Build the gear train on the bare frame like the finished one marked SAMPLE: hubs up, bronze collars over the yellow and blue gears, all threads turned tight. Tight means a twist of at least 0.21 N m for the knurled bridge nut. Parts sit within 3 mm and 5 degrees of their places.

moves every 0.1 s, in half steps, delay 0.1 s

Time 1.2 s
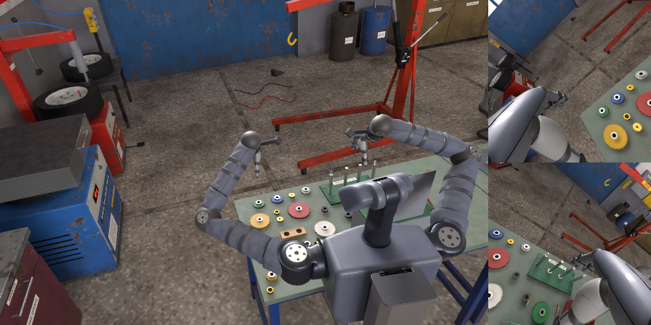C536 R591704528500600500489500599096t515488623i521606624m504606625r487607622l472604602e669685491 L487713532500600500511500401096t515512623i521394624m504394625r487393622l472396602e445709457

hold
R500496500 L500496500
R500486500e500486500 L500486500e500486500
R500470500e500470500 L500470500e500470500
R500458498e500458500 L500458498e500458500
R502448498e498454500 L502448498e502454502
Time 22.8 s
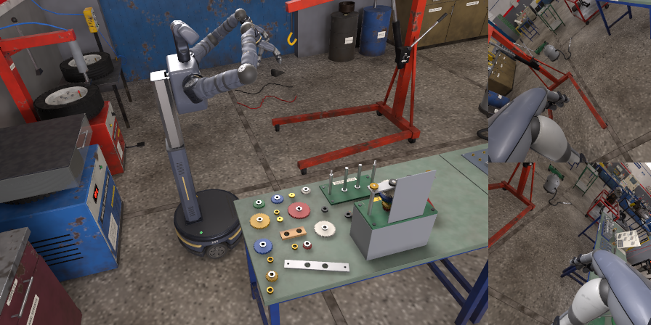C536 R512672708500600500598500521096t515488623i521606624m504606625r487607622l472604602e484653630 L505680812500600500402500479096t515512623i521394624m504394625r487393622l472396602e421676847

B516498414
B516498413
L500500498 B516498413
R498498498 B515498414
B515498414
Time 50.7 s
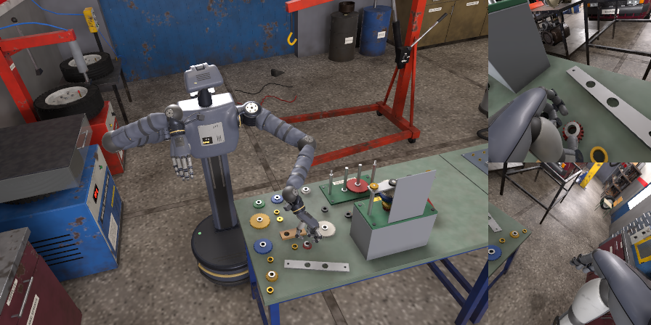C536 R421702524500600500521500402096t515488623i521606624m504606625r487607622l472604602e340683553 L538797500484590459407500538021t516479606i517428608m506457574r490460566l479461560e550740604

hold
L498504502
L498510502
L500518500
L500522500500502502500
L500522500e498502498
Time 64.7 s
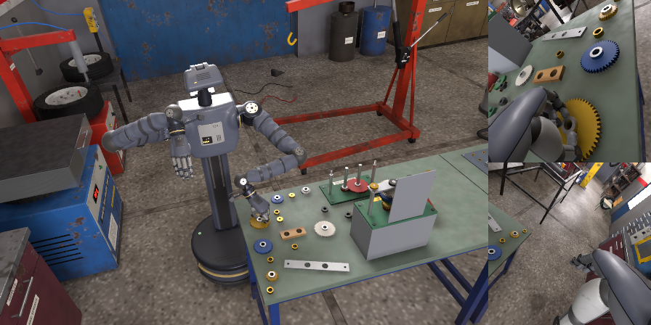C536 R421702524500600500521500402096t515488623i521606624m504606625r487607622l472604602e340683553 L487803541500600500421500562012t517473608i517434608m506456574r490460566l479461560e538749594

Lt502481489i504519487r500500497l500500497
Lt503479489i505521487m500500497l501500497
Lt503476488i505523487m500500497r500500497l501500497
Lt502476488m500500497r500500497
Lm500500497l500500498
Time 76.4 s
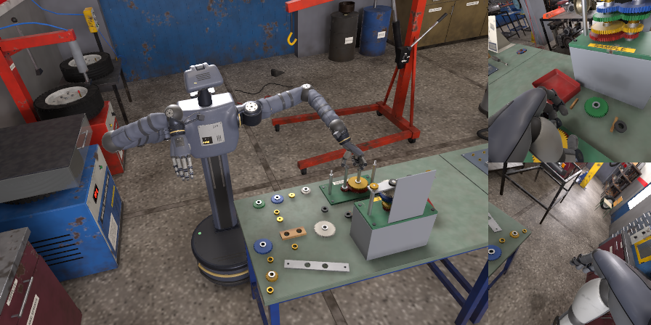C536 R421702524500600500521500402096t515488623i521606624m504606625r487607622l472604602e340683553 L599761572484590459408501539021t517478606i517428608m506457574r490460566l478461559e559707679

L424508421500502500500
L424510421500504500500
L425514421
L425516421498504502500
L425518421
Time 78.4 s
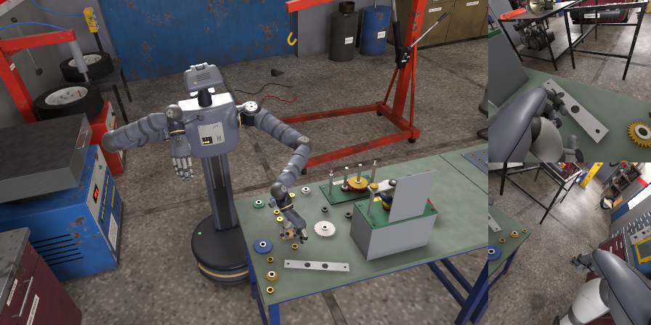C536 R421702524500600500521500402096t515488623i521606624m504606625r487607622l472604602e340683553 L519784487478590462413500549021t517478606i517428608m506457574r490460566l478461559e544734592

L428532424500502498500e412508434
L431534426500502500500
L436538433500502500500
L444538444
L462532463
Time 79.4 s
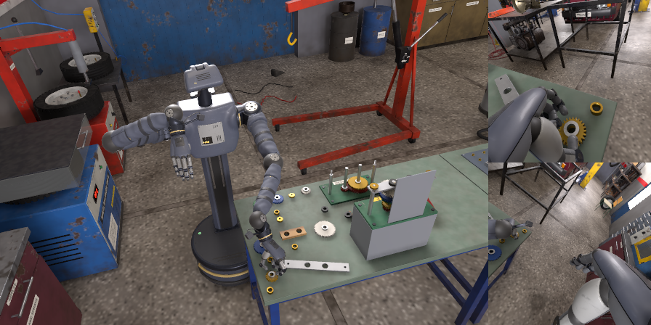C536 R421702524500600500522500402096t515488623i521606624m504606625r487607622l472604602e340683553 L496798463478590462414500550021t517478606i517428608m506457574r490460566l478461559e507739571

hold
hold
L502500500
L504500499
hold
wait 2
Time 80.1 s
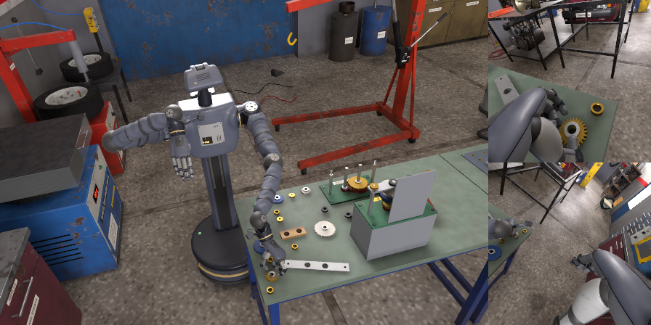C536 R421702524500600500521500402096t515488623i521606624m504606625r487607622l472604602e340683553 L496798463478590462414500550021t517478606i517428608m506457574r490460566l478461559e507740571

L500506500
L500514502
L498520502
L498522502
L498520500
L500514500
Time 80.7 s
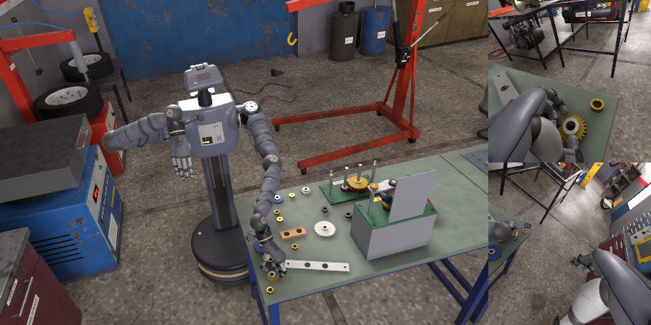C536 R421702524500600500521500402096t515488623i521606624m504606625r487607622l472604602e340683553 L496802463478590462414500551021t517478606i517428608m506457574r490460566l478461559e505741571

hold
hold
hold
Lt501496500i501504500
Lt501488500i502512500
hold
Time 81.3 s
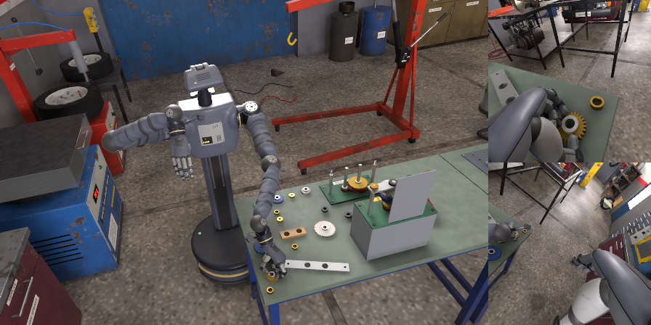C536 R421702524500600500521500402096t515488623i521606624m504606625r487607622l472604602e340683553 L496803463478590462414500551020t517478606i517429608m506457574r490460566l478461559e504742571

Li500505500
Lt499502499i500502498r500500499
Lt500498497i501506496m500500497r500500497l501499498
Lt500495496i502509495
Lm500500497r500500497l501499497
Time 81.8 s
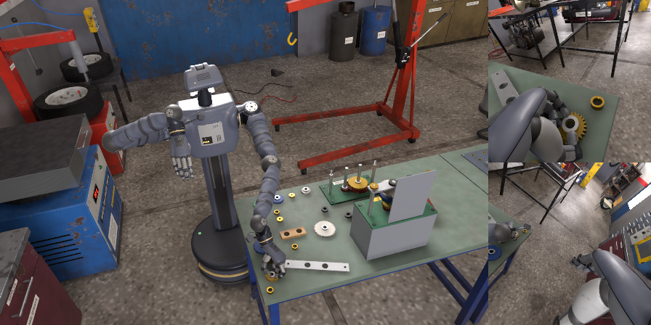C536 R421702524500600500521500402096t515488623i521606624m504606625r487607622l472604602e340683553 L496803463478590462414500550012t518473606i518434608m506457573r490460565l479461559e504742571

Lt500492497i501510496m500500497r500500497
L500502500t500493498i501509497m500500497r500500497l500500498
Lt500494498i501508497m500500497r500500497l500500498
Li501509497m500500497r500500497l500500498
Lt500492497i501510496m500500497l500499498
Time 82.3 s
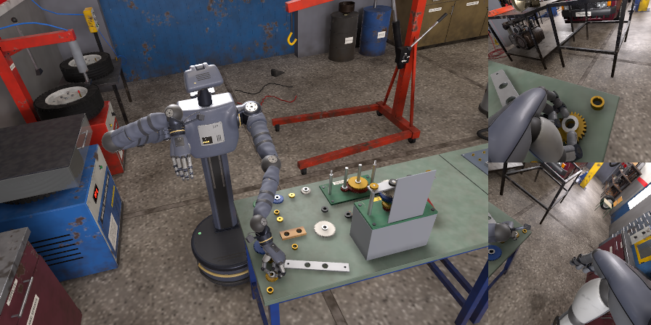C536 R421702524500600500521500402096t515488623i521606624m504606625r487607622l472604602e340683553 L496803463478590462414500551012t518472606i518435608m506457568r490460560l479460555e504742571

Li502511496m500500497r500499497l500499498
Ll500499498
Lm500499498l500499498
hold
Lr499499499l500499499
hold
L500502500
L503496504m500499499r500498499
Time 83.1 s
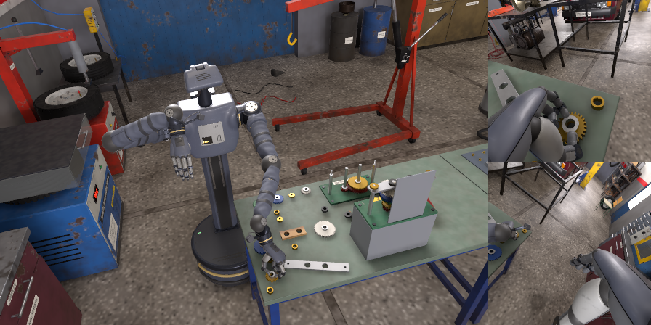C536 R421702524500600500521500402096t515488623i521606624m504606625r487607622l472604602e340683553 L496803463478590462414500550012t518472606i518435608m506456563r490458556l478458551e504742571

L508490509
L518478519t500493497i501509496
L529466533t500496498i501506497e574486522
L547460554t500497498e599484536
L558456570500500500500t500496498e610482552
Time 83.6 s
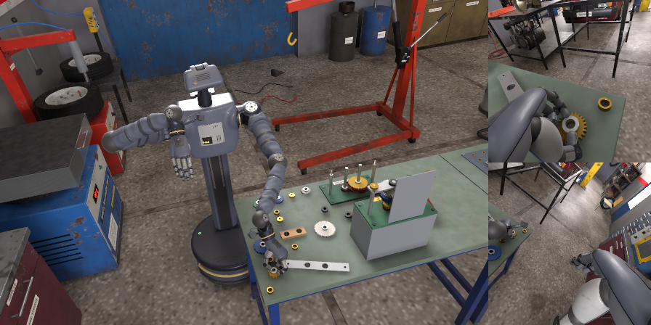C536 R421702523500600500521500402096t515488623i521606624m504606625r487607622l472604602e340683553 L500800467478590462414500550013t517472607i517435608m506455562r490457556l478458551e514741574

L566458577t500495497i501507496e605482559
L566458579500498500500t500494497i501508496e596480565
L567462581t501493497i502509496e587480569
L567462581502498502500t501492496i502510495e580478574
L569464582502498502500e572476578
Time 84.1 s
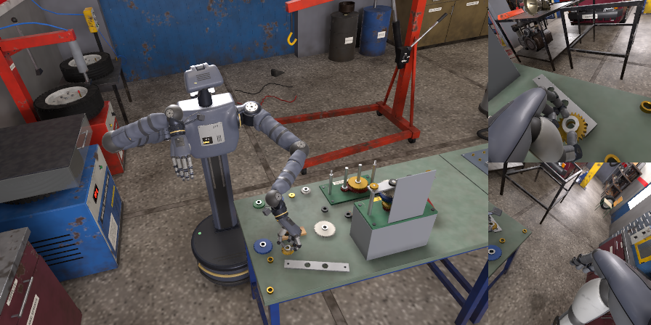C536 R421702523500600500521500402096t515488623i521606624m504606625r487607622l472604602e340683553 L517789487479590461413501549012t517472607i517435608m506455562r490457556l478458551e541736590

L569464582500496500500e564476579
L569464582t500492496e560474586
L569466582500498500500e551474586
L569468582502496502500e546470589
L569468582e538468588
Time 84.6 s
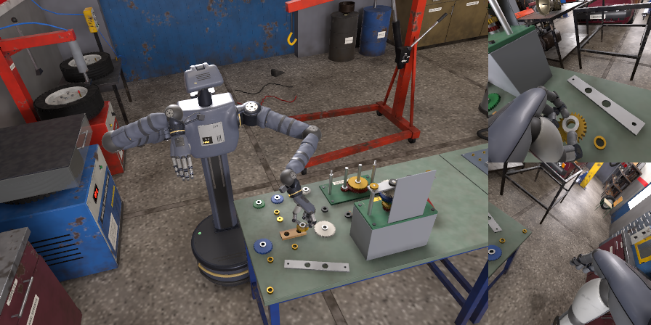C536 R421702524500600500522500402096t515488623i521606624m504606625r487607622l472604602e340683553 L535780510480590461411501547012t517472607i518435608m506455562r490457556l478458551e558730613

L569468582500498500500
L569468582500496500500
L569470582
L567470583500498500500
L567472583500496500500
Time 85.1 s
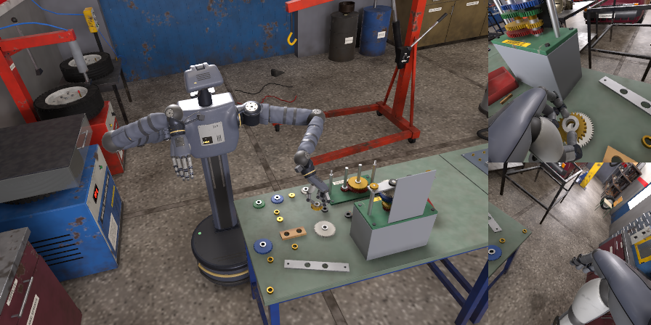C536 R421702524500600500522500402096t515488623i521606624m504606625r487607622l472604602e340683553 L554772532481590460410500544012t517472607i518435608m506455562r490457556l478458551e566721638

L569472582
L569472582502498500500
L569474582502498500500
L569476582500496500500
L569476582e475474582
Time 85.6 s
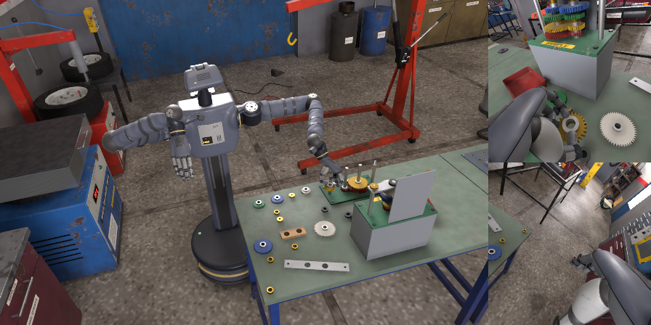C536 R421702524500600500521500402096t515488623i521606624m504606625r487607622l472604602e340683553 L572764554482590460409500541012t517472607i518435608m506455562r490457556l478458551e565712664

L569478582500498500500e472478575
L569480582e470478567
L564486579500498500500e471480559
L558492570500498500500
L540502549
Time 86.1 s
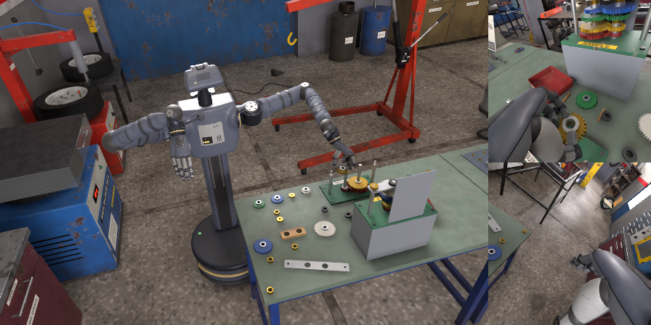C536 R421702524500600500522500402096t515488623i521606624m504606625r487607622l472604602e340683553 L591759577483590460408500539012t517472607i518435608m506455562r490457556l478458551e557705684

L524508528
L510506510
hold
hold
hold
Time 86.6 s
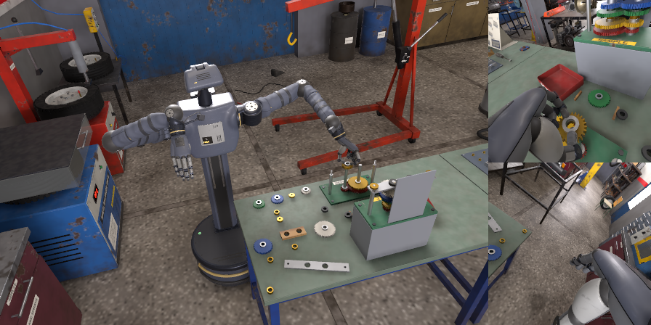C536 R421702524500600500521500402096t515488623i521606624m504606625r487607622l472604602e340683553 L597760584483590460408500539012t517472607i518435608m506455562r490457556l478458551e555704688

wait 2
L498502500498500502500
L498504502
L498506502498500502500
L498508500498500502500
L500508500
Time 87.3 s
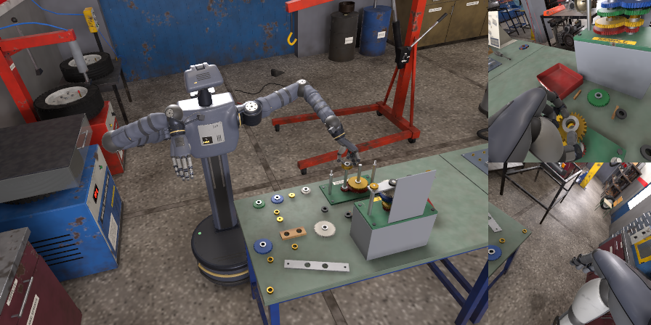C536 R421702524500600500521500402096t515488623i521606624m504606625r487607622l472604602e340683553 L597761584482589459408499539012t517472607i518435608m506455562r490457556l478458551e555704688

L500508500
L500508500
L498508500
L498508502
L500506500
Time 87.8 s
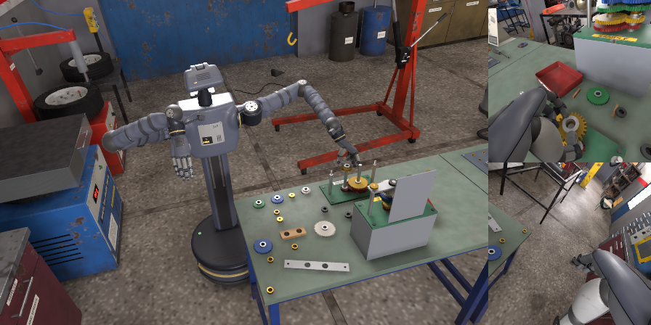C536 R421702524500600500521500402096t515488623i521606624m504606625r487607622l472604602e340683553 L597764584481589459408499539012t517472607i518435608m506455562r490457556l478458551e555704687

hold
hold
L498498502
hold
L500500500
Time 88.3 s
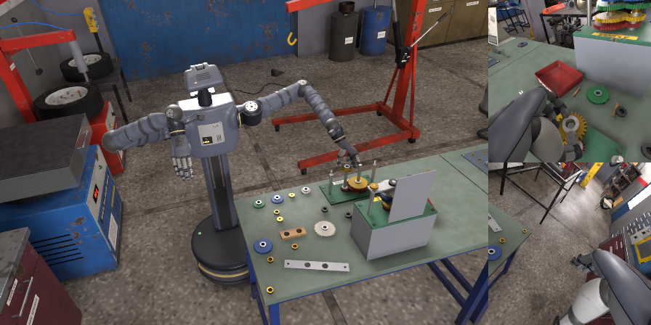C536 R421702524500600500521500402096t515488623i521606624m504606625r487607622l472604602e340683553 L597765584481589459408499539012t517472607i518435608m506455562r490457556l478458551e555704687

L500510500
L498522500
L498540500
L500554500
L500562500498500500500
